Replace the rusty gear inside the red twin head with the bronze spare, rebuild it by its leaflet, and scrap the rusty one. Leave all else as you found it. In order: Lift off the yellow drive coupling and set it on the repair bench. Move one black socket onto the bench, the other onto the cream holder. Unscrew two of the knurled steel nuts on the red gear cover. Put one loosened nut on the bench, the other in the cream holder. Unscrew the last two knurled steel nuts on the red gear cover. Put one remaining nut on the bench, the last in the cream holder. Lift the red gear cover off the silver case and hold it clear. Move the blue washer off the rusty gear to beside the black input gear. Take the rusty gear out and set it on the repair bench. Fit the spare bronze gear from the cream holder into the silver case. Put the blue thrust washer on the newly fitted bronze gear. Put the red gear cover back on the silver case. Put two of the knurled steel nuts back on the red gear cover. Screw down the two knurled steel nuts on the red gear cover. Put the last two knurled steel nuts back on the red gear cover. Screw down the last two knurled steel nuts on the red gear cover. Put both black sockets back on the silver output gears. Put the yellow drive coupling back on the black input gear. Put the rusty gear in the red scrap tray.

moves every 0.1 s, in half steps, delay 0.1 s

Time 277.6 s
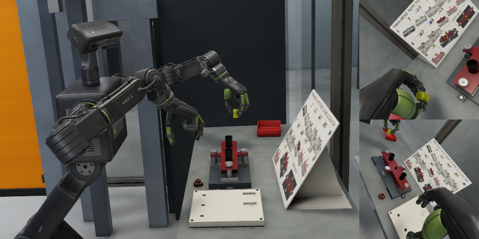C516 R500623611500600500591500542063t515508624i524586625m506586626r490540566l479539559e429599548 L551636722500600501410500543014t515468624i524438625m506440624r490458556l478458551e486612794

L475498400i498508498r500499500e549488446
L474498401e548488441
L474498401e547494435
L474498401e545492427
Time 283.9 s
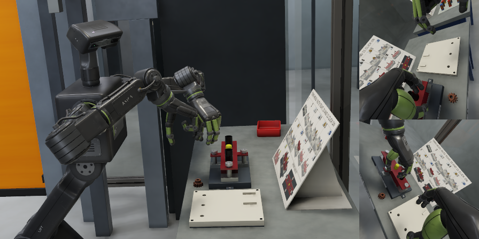C516 R500623611500600500591500542063t515508624i524586625m506586626r490540566l479539559e429599548 L516638652500600500441500580030t515476624i524431625m506431625r490459566l478461560e511610747

L458556470498526499500
L480568487500520500500
L492562497499514502500
L498546503499508502500
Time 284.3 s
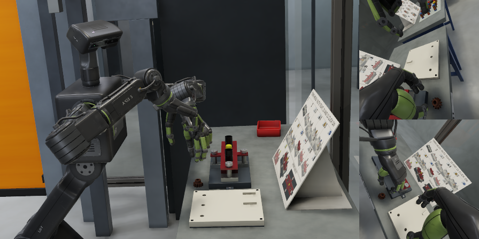C516 R500623611500600500591500542063t515508624i524586625m506586626r490540566l479539559e429599548 L509651646500600501456499590030t515476624i524431625m506431625r490459566l478461560e511617742

L498524503
L497508501
hold
L498498503
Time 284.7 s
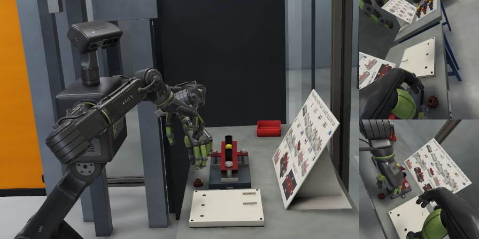C516 R500623611500600500591500542063t515508624i524586625m506586626r490540566l479539559e429599548 L509656646499600500458500591030t515476624i524431625m506431625r490459566l478461560e511622743

hold
L499504504498504499500
L501516503498508499500
L501530503500514500500
